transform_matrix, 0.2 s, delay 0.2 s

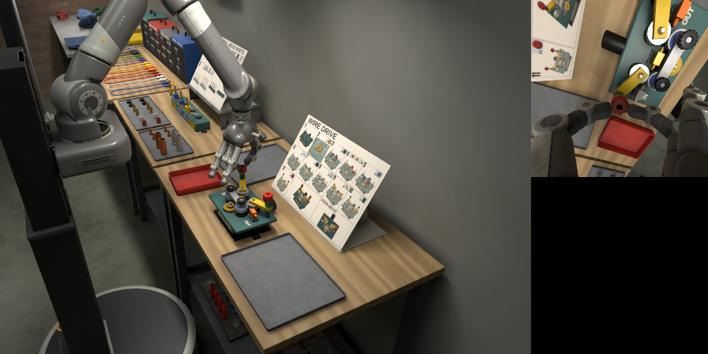R 506 -102 150, 0 0 -100, -95 -31 0, 22, tips 0 -24 158, 30 108 170, 0 22 160, -30 108 170. Base. Camera -6 -1231 863, 40 75 -52, 89 -47 1
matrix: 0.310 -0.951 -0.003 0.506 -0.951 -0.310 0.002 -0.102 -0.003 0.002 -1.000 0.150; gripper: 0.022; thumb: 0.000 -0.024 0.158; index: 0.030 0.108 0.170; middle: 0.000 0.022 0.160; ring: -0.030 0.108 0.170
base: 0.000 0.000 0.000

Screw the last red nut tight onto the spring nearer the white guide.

matrix: 0.579 -0.815 -0.004 0.506 -0.815 -0.579 0.000 -0.101 -0.002 0.003 -1.000 0.150; gripper: 0.027; thumb: 0.000 -0.027 0.158; index: 0.030 0.109 0.170; middle: 0.000 0.024 0.160
